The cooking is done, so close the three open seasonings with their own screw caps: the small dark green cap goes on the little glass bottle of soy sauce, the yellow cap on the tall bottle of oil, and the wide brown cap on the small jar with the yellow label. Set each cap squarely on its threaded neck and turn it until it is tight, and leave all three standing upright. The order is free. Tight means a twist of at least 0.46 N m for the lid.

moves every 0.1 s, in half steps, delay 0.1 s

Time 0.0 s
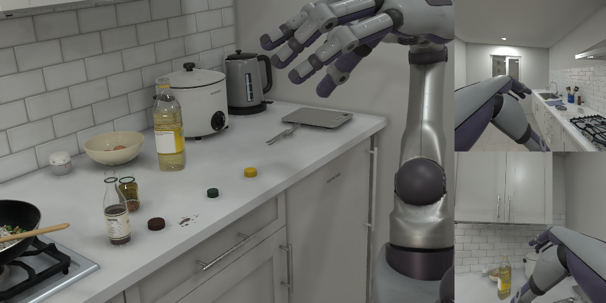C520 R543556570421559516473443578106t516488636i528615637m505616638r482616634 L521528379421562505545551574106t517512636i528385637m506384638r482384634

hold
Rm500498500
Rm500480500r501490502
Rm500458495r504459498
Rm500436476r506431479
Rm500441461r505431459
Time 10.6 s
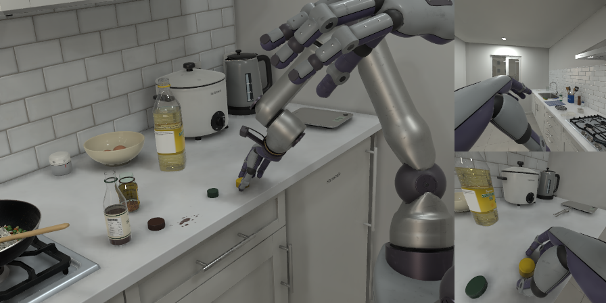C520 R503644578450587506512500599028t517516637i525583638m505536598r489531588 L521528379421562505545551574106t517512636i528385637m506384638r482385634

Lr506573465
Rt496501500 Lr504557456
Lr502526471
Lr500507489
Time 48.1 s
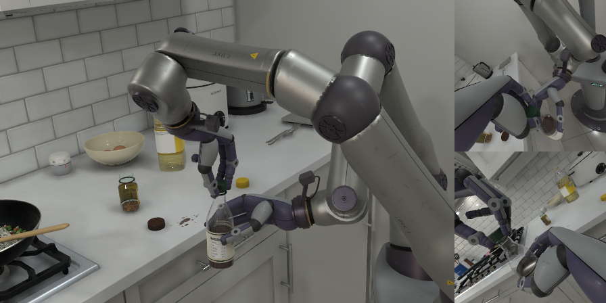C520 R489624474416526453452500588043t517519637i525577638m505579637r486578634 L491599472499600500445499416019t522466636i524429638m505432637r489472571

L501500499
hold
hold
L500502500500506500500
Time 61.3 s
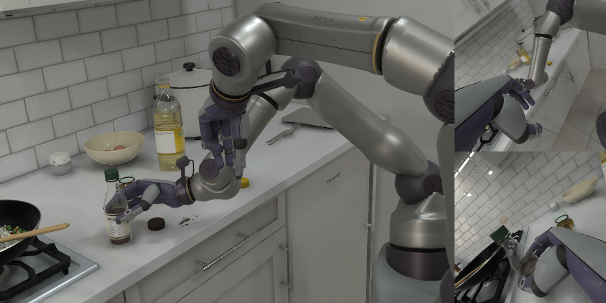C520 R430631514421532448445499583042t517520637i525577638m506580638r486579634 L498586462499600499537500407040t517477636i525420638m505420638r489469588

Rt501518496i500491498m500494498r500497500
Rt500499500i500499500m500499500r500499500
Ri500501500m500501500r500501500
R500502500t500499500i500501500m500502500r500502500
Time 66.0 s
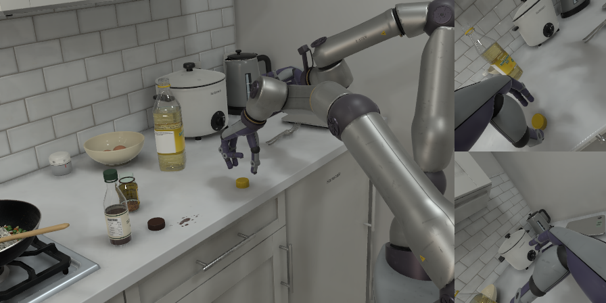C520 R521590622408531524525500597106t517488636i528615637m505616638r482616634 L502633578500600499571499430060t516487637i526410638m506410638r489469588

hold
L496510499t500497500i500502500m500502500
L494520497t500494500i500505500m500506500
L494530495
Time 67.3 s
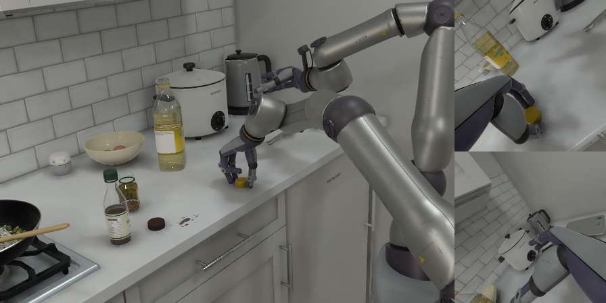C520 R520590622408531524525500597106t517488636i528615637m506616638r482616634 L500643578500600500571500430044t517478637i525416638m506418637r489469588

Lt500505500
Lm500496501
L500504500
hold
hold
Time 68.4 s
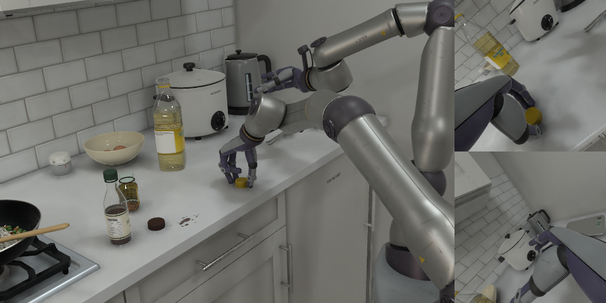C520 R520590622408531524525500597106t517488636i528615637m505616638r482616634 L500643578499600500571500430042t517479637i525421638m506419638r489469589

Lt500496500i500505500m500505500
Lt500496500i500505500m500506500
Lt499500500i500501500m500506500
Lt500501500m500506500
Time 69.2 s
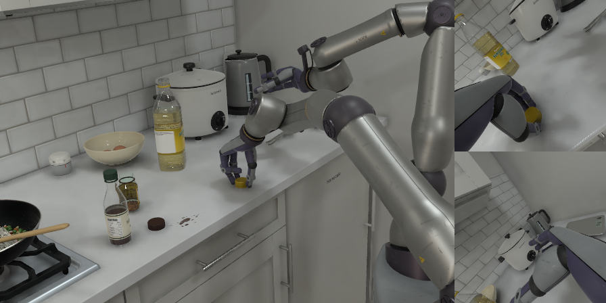C520 R520590622408531524525500597106t517488636i528615637m505616638r482616634 L500643578500600500571500430030t517474637i524428638m505427638r489469588

Lr500501495
Li498519494m500516493r500501495
Lr500501495
Lr500501495
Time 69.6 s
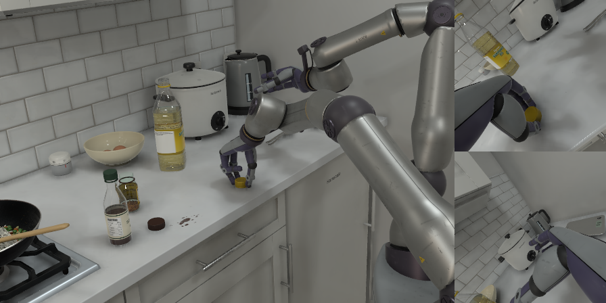C520 R520590622408531524525500597106t517488636i528615637m505616638r482616634 L500643578500600500571500430027t517472637i524428638m506428637r489471581

Lr500501495
L500500497r500501495
L500486497r500500495
L500466497
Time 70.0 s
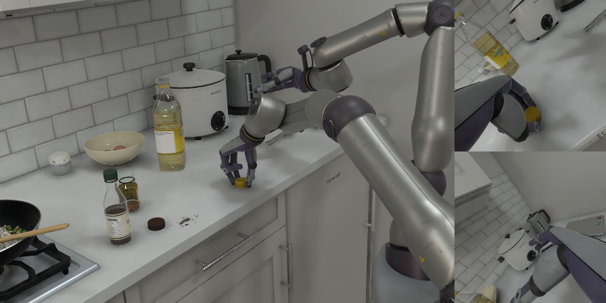C520 R520590622408531524525500597106t517488636i528615637m505616638r482616634 L500643577500600500571500430027t517472637i524428638m505428637r489473575

L502440486500494500500r500500497
L503424467500486500500
L503422443500478500500
R497500500 L505426423500470500500
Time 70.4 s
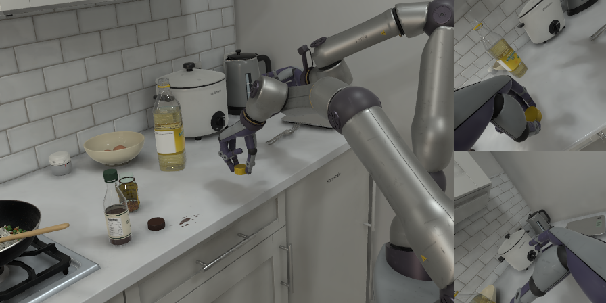C520 R520590622408531524525500597106t517488636i528615637m506616638r482616634 L501630572500600500576500435027t517472637i524428638m506428637r489472571

R480506495 L506430416499466501500
R459516492500498503500 L506430416497466500500
R436524490502496504500 L504430415499466499500
R420528490502496504500 L504428415499466499500
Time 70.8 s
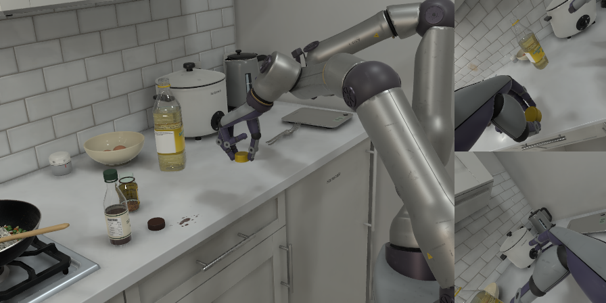C520 R514592621407530523524500597106t517488636i528615637m505616638r482616634 L502614554500600500590500456027t517472637i524428638m505428637r489473571

R414530487500496506500 L504430418497468500500
R413532486502496507500 L506430419497468500500
R414530487502496507500 L506430416499466499500
R414530487500496506500 L506430416499466499500
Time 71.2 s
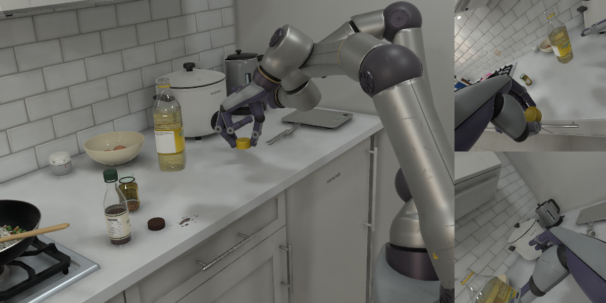C520 R496598618405526520521500598106t517488636i528615637m506616638r482616634 L503599536500600500598501479027t517472637i524428638m505428637r489473571

R413532486500496506500 L506428413499466499500
R417530487503496506500 L504430418497466500500
R433524491502496504500 L506430416497466500500
R453516492 L507430418497466497500
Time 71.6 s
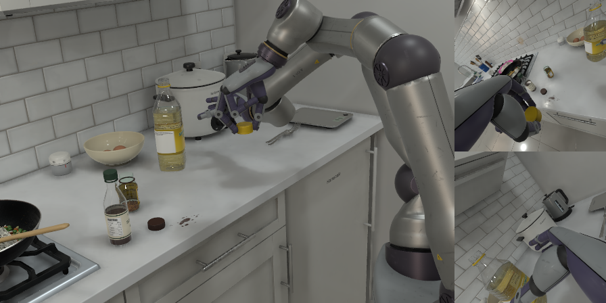C520 R477605615404522517518500598106t517488636i528615637m506616638r482616634 L504584518499600501600501505027t517472637i524428638m505428637r489473571

R477508495 L506428416499466499500
L504430418497466500500
L504430418497468500500
L503432419499468499500
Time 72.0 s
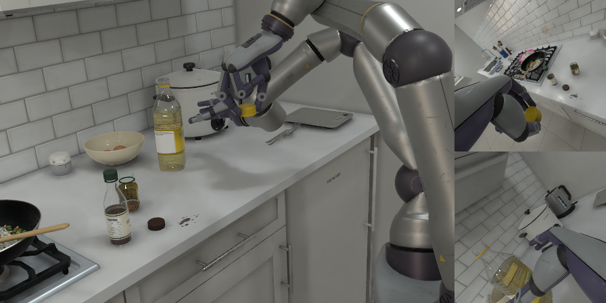C520 R473606615404521517517500599106t517488636i528615637m505616638r482616634 L506569500500600500596500529027t517472637i524428638m506428637r489473571

L504444433499474499500
L502464456499482499500
L500482479499490499500
hold
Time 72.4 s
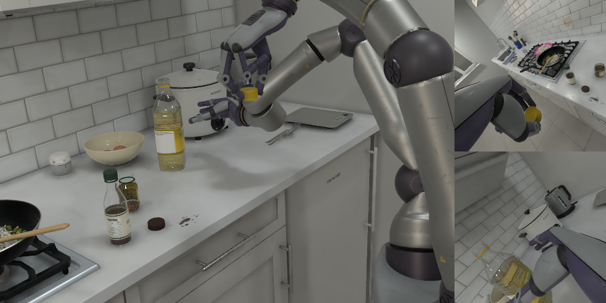C520 R473606615404521517517500599106t517488636i528615637m506616638r482616634 L507559487500600501590500544027t517472637i524428638m505428637r489473571

hold
L500500500
R497500500t500503501i500497501m500497500r500497500
R487502502
R473504506
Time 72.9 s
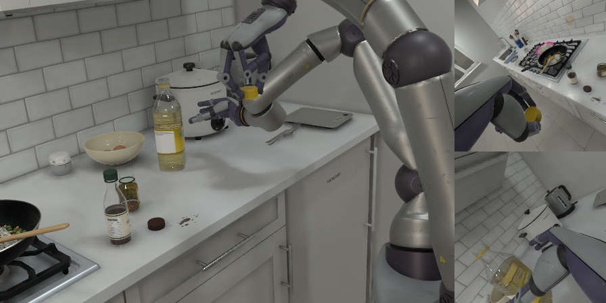C520 R473606615404521517517500599106t517488636i528614637m505615638r482616634 L507558487500600500589500546027t517472637i524428638m505428637r489473571

R459504509
R451504510500500503500
R449504508
R449502508500500500500
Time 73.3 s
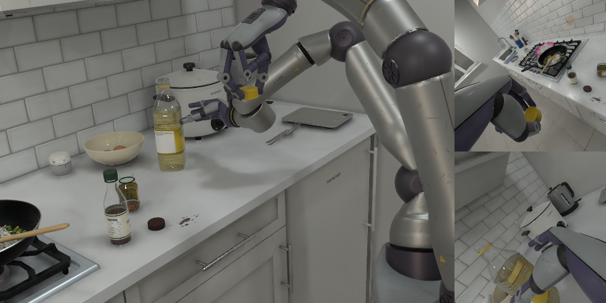C520 R465607616404521517517500599106t517491637i528612638m506613638r483613634 L507558487500600500589500546027t517472637i524428638m506428637r489473571

R451502510
R452504508
R462502506
R475502504
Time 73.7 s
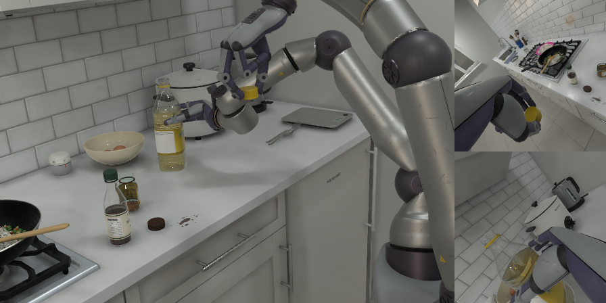C520 R454607618404521517517500599106t517491637i528612638m506613638r483613634 L507558487500600500589500546027t517472637i524428638m505428637r489473571

R487500502
hold
hold
hold
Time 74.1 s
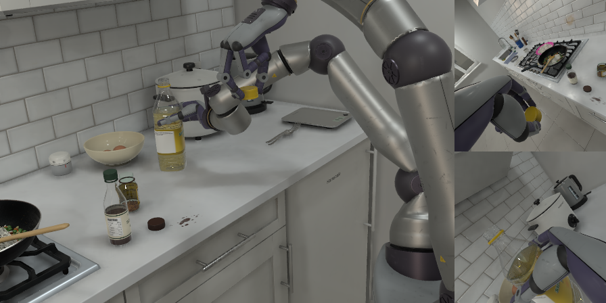C520 R450607619404521517517500599106t517491637i528612638m506613638r483613634 L507558487500600500589500546027t517472637i524428638m506428637r489473571

Rt500504500i500496500m500496500r500496500
hold
Rt500505500m500496500
Rt500504500i500496500m500496500r500496500 Lt504467488i498520493m500515494
Rt500505500i500496500m500496500
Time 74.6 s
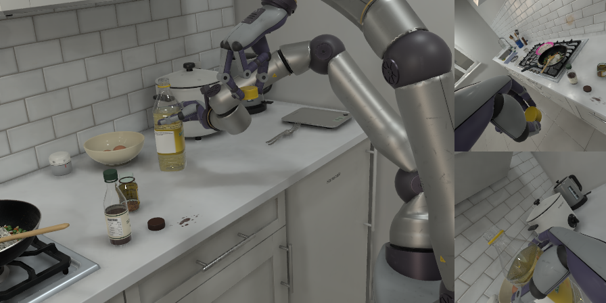C520 R450607619404521517517500599096t517496637i528608638m505609638r483609634 L507558487500600500589500546027t517472637i524428638m505428637r489473571

Rt500505500i500496500m500496500r500496500
Rt499505500i500496500m500496500r500496500
Rt499505500i500496500m500496500r500496500
Rt500505500i500496500m500495500r500496500
Rt500504500i500496500m500495500r500496500
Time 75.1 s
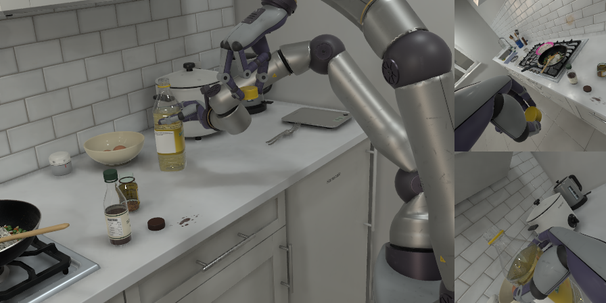C520 R450607619404521517517500599083t516503637i527602638m505603638r483604634 L507558487500600500589500546027t517472636i524428638m505428638r489473571

Rt500499500i500496500m500495500r500496500
Ri500496500m500495500r500496500
Ri500496500m500495500r500496500
Ri500496500m500500499r500496500
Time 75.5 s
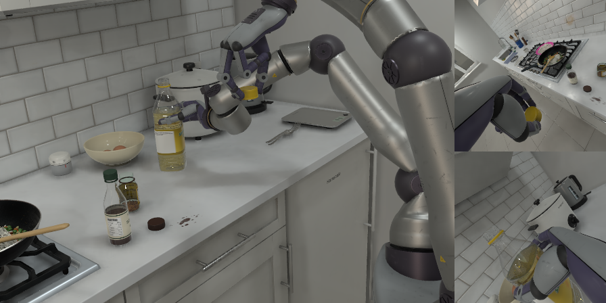C520 R450607619404521517517500599078t516503637i527597638m506597638r484598634 L507558487500600500589500546027t517472636i524428638m506428638r489473571

Rt500507500i500498500m500498499r500495500
Rt501521500i499491500m500494499
Rt502533497i499484499m500490499
Rt502535496i499481499m500489499r500495499
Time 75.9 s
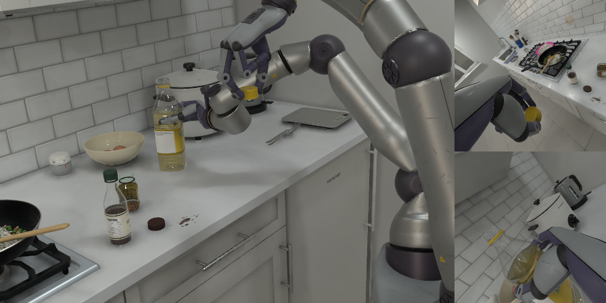C520 R450607619404521517517500599074t516506637i527595638m506596638r484596634 L507558487500600500589500546027t517472636i524428638m505428638r489473571

Rt502535495i498479498m500487498
Rt502535495m500486498r500494500
Rm500487498r500494500
Rr500494500
hold
R500494500 L500512500500492500500
R500482500 L500532500499478501500
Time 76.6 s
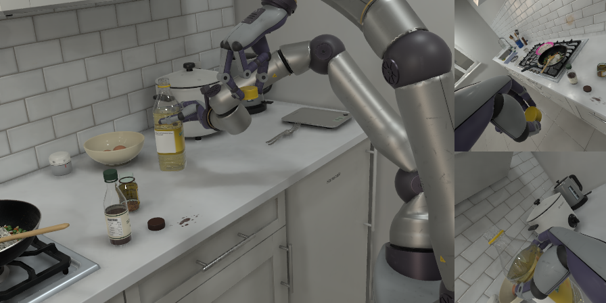C520 R450607619404521516517500599070t516507637i526594638m506595638r484595634 L507558487500600500589500546027t517472636i524428638m505428638r489473571

R505466488 L500534500499474501500
R514452470501498501500 L501518499
R525458442
R536474419500496500500t506535495
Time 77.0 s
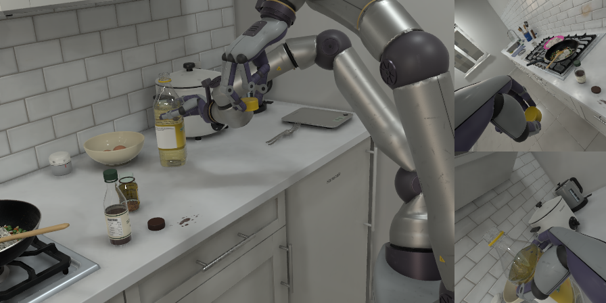C520 R452601614403521516516500599070t514507637i526593638m505595638r484596634 L507564487500600500582500558027t517472636i524428638m505428638r489473571

R541490405500494500500
R542496400500494500500 L500500500
R543496399500494500500
R542498400500494500500t507535495
